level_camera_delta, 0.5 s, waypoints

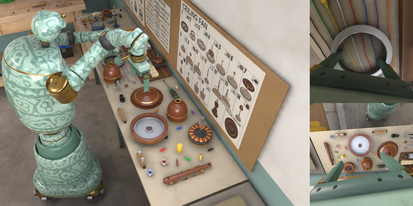R -72 753 916, 0 100 0, -52 0 86, 110. L -297 1087 1547, 0 100 0, 99 0 -15, 108. Base. Camera 1103, 0 70 72, 100 1 0

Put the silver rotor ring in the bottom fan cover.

R500500500 L501448501500500500502
